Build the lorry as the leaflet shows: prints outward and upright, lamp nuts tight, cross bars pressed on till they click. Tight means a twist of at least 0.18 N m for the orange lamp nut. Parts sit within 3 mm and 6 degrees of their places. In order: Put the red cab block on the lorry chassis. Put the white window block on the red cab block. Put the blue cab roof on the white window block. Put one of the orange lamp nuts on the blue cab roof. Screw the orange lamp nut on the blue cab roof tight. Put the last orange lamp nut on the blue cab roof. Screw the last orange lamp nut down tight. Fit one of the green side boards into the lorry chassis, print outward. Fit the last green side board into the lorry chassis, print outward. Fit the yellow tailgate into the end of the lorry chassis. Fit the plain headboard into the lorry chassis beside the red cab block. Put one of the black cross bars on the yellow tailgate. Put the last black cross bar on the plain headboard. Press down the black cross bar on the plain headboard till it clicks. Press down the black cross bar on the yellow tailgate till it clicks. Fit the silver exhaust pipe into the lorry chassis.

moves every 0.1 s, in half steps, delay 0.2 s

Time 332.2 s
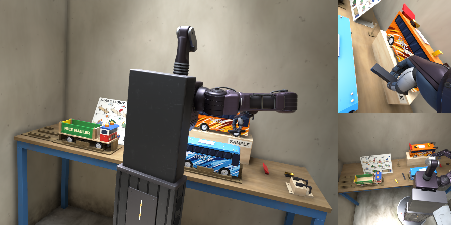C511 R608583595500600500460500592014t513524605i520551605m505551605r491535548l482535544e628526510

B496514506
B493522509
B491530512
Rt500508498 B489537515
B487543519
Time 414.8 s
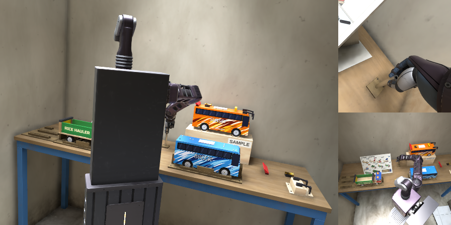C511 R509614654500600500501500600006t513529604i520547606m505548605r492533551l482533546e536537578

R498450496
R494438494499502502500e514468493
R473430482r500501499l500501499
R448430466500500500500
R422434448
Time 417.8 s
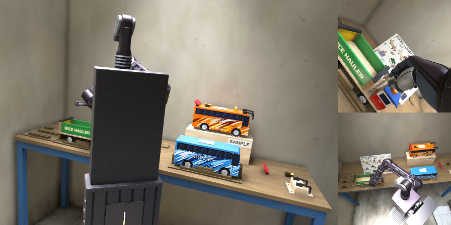C511 R405590600508595529500471596006t513529604i520547606m505548605r492535548l482534544e452510575

hold
hold
hold
R499502497503500499500
R501506496504500501500e487500491
R501508496504500501500
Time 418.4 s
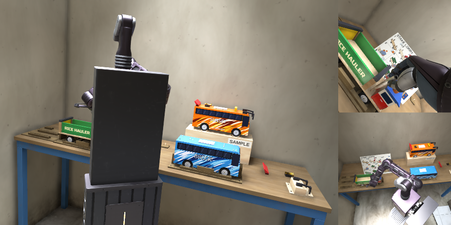C511 R405590600508595529500471596006t513529604i520547606m505548605r492535548l482534544e452511575

R499506497
R500504500
R501502503
R502502504
R503502507497500501500e512508510
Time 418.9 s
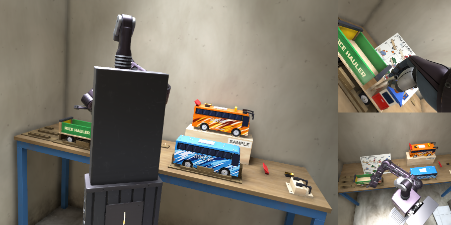C511 R405592600508595531500469595006t513529604i520547606m505548605r492535548l482534544e450512574

R503500509491500503500e529508521
R506498516484500506500e542512530
R506496520478500507500t500506498m500496498e545508530
R506498523474500507500
R506498523471500507500
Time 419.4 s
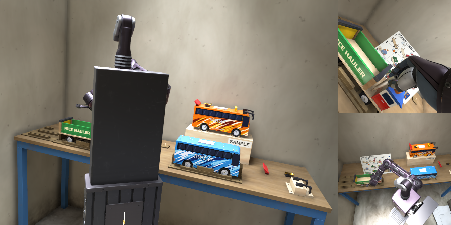C511 R406592603506597523501476597006t513529604i520547606m505548605r492535548l482534544e457514580

R506500520473500508500
R504500512481500507500e532512516
Re516508508
hold
hold
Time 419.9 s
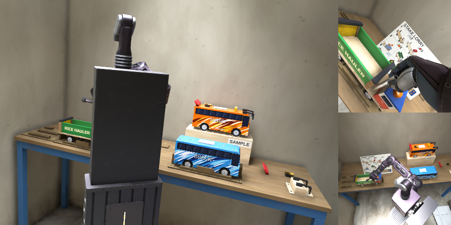C511 R407593608500600503502497600006t513528604i520546605m505548605r492535548l482534544e466515584

hold
R499506497
R499512497
R499518497
R499518497
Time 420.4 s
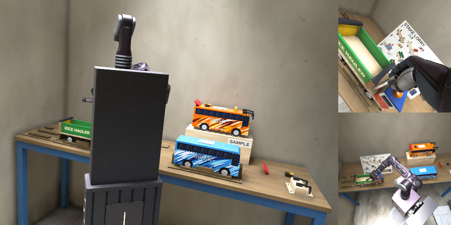C511 R407594607500600503501497600006t513528604i520546605m505548605r492535548l482534544e466516584

R499516497
R499514497
R499510497
R501506498
hold
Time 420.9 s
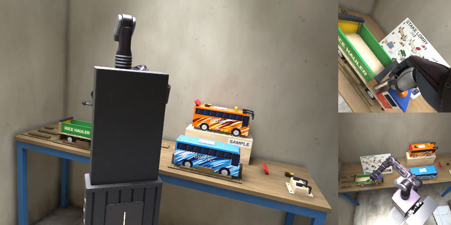C511 R407598607500600503501497600006t513528604i520546605m505548605r492535548l482534544e465519584

hold
hold
Rt500504499i500498499m500498499
Rt500501500i500499500m500499500
Rt500498500i500502500m500502500
Rt500496500i500504500m500504500
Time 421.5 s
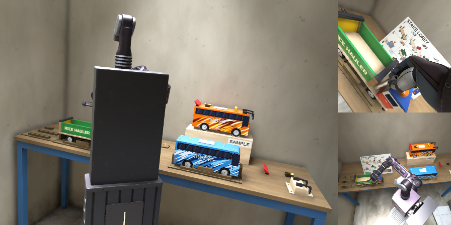C511 R407598607500600503501497600007t513528604i520547605m505548605r492535548l482534544e465519584

Rt500491500i500513500m500510500r500500502l500500501
Rt500491500i500512500m500510500r500500503l500500502
Rt500496500i500508500m500507500r500499503l500499503
Rr500498503l500500503
Rr500498503
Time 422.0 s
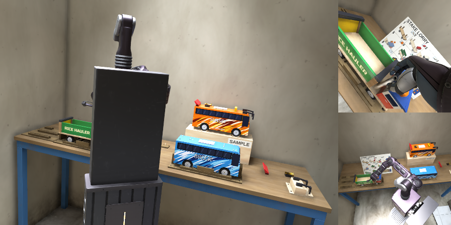C511 R407598607500600503501497600027t513519604i520559606m505559605r492535551l482534546e465519584

Rl500500501
R499490497r500501503l501499502
R499476497l501499502
R499450497t500488500i500512500m500512500
R499422497t500482500i500517500m500517500
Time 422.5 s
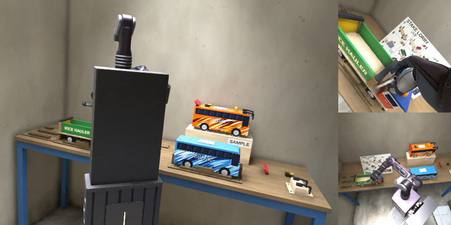C511 R407597607500600503501497600027t513520604i520559606m505559605r492533554l482533549e466518584

R499406497t500484500e515440491
R498410496m500508500e513442487
R498430496
R499452497
R501472498
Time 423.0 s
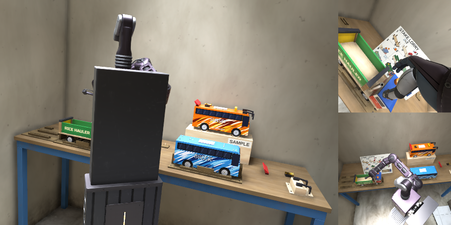C511 R407578607499600503501497600060t513503604i520576606m505576605r492534555l482533550e469506582

hold
hold
hold
hold
hold
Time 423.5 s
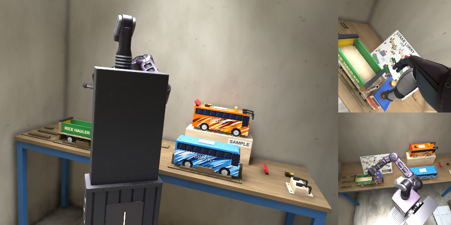C511 R407573607500600503501497600061t513502604i520576606m505576605r492534555l482533550e470504582

hold
hold
hold
hold
hold
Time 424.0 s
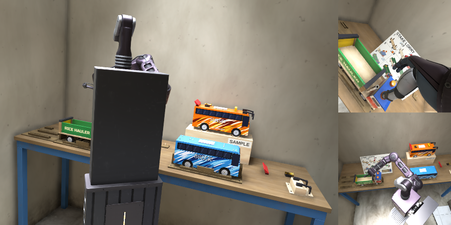C511 R407573607500600503502497600061t513502604i520576606m505576605r492534555l482533550e470504582

hold
hold
hold
hold
hold
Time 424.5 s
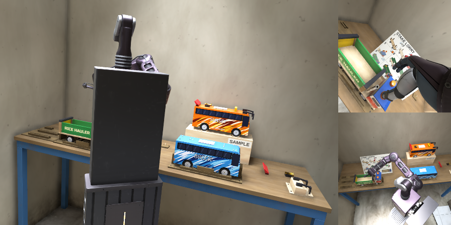C511 R407573607500600503501497600061t513502604i520576606m505576605r492534555l482533550e470504582

done
